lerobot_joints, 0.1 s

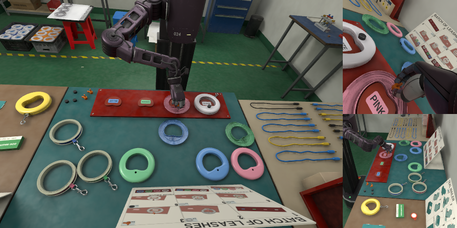R joints 78 36 -105 122 31 -68 84, 442 -24 47, 0 1 -100, 95 32 0, 10, tips 13 29 104, 20 53 105, 6 52 105, -8 35 51, -18 34 46. Torso joints 646. Base. Camera 992 -151 648, -63 11 -77, 6 99 10
{"j1.pos": 77.9, "j2.pos": 35.7, "j3.pos": -105.4, "j4.pos": 122.4, "j5.pos": 31.3, "j6.pos": -68.3, "j7.pos": 84.0, "grip.pos": 13, "thumb_x.pos": 12.5, "thumb_y.pos": 29.4, "thumb_z.pos": 104.1, "index_x.pos": 20.0, "index_y.pos": 52.6, "index_z.pos": 105.5, "middle_x.pos": 5.7, "middle_y.pos": 51.6, "middle_z.pos": 104.6, "ring_x.pos": -8.4, "ring_y.pos": 35.2, "ring_z.pos": 50.7, "little_x.pos": -17.7, "little_y.pos": 34.0, "little_z.pos": 45.7, "t1.pos": 646.4, "forward.pos": 0.0, "left.pos": 0.0, "turn_left.pos": 0.0}

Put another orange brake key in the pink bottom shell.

{"j1.pos": 78.1, "j2.pos": 35.8, "j3.pos": -105.5, "j4.pos": 122.6, "j5.pos": 31.7, "j6.pos": -68.6, "j7.pos": 83.8, "grip.pos": 0, "thumb_x.pos": 12.7, "thumb_y.pos": 32.7, "thumb_z.pos": 103.1, "index_x.pos": 19.9, "index_y.pos": 49.9, "index_z.pos": 104.5, "middle_x.pos": 5.6, "middle_y.pos": 50.3, "middle_z.pos": 104.1, "ring_x.pos": -8.5, "ring_y.pos": 34.6, "ring_z.pos": 50.3, "little_x.pos": -17.4, "little_y.pos": 34.0, "little_z.pos": 45.7, "t1.pos": 646.4, "forward.pos": 0.0, "left.pos": -0.1, "turn_left.pos": 0.0}
